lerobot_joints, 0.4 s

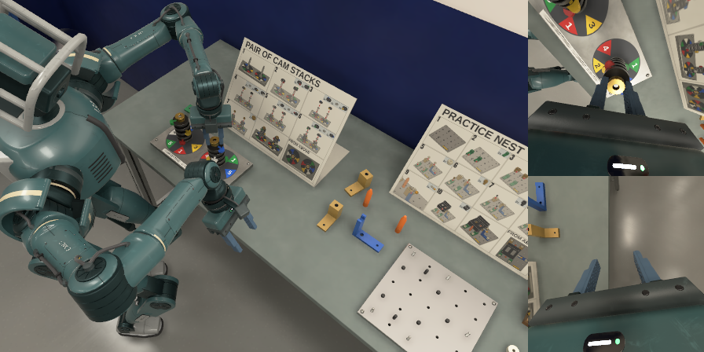R joints 124 44 -118 117 -96 81 102, 471 -224 161, 37 -23 -90, -54 -84 -1, 60. L joints 103 37 -94 114 101 -90 167, 393 114 132, -1 0 -100, 100 2 -1, 28. Torso joints 329. Base. Camera 494 -689 1038, 3 59 -81, 100 -6 0
{"right_j1.pos": 124.2, "right_j2.pos": 44.2, "right_j3.pos": -118.3, "right_j4.pos": 117.0, "right_j5.pos": -96.0, "right_j6.pos": 81.2, "right_j7.pos": 102.3, "right_grip.pos": 54, "left_j1.pos": 102.6, "left_j2.pos": 37.0, "left_j3.pos": -93.9, "left_j4.pos": 113.6, "left_j5.pos": 101.0, "left_j6.pos": -89.7, "left_j7.pos": 167.1, "left_grip.pos": 26, "t1.pos": 329.2, "forward.pos": 0.0, "left.pos": 0.0, "turn_left.pos": 0.0}

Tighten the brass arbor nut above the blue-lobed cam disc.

{"right_j1.pos": 124.2, "right_j2.pos": 44.2, "right_j3.pos": -118.3, "right_j4.pos": 117.0, "right_j5.pos": -95.9, "right_j6.pos": 81.2, "right_j7.pos": 102.2, "right_grip.pos": 54, "left_j1.pos": 100.9, "left_j2.pos": 37.1, "left_j3.pos": -91.9, "left_j4.pos": 113.7, "left_j5.pos": 100.1, "left_j6.pos": -91.1, "left_j7.pos": 136.1, "left_grip.pos": 17, "t1.pos": 329.0, "forward.pos": -0.2, "left.pos": 0.0, "turn_left.pos": 0.0}
